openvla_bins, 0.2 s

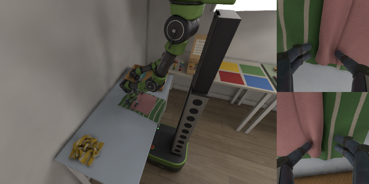R 7 5 1408, -6 74 67, -93 -28 23, 50, tips 0 -34 145, 12 33 147, -12 33 147. L -60 120 1277, -5 73 68, 93 28 -23, 50, tips 0 34 146, 12 -33 147, -12 -33 147. Base. Camera 1760, 0 -75 -66

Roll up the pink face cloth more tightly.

127 130 129 123 135 120 101 128 128 128 128 128 128 128 128 128 128 130 130 124 135 120 101 128 128 128 128 128 128 128 128 128 128 128 128
